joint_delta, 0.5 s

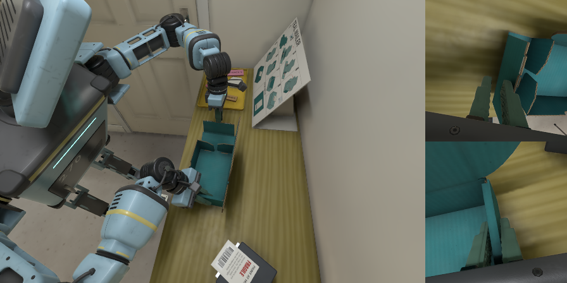R joints 120 14 -100 109 47 -82 95, 535 12 40, 61 6 -79, 10 -99 0, 13. L joints 129 67 -94 112 100 -79 50, 488 303 102, 8 -23 -97, 8 -97 23, 15. Torso joints 341. Base. Camera 641 -151 668, -21 51 -83, 95 31 -5

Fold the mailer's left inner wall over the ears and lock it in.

R499500501500499503500499 L504491510622317554639545 B500500500
